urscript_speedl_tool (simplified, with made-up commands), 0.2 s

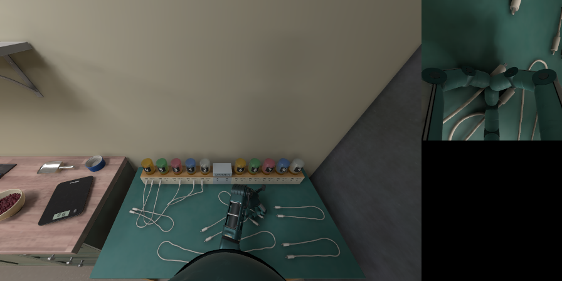R 247 790 287, 47 81 -35, -18 -29 -94, 2, tips 0 -11 136, 5 3 133, -10 6 137. Base. Head 17 43. Camera 800, 0 68 73, 100 0 0

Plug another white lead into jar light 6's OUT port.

speedl(in_tool([0.039, 0.022, -0.062, 0.00, 0.00, 0.00]), a=5)
rq_move(255)
set_thumb([0.000, 0.007, -0.007])
set_index([-0.014, -0.006, -0.008])
set_middle([0.012, -0.001, -0.009])
set_base([0.000, 0.000, 0.00])
set_head([0.00, 0.00])
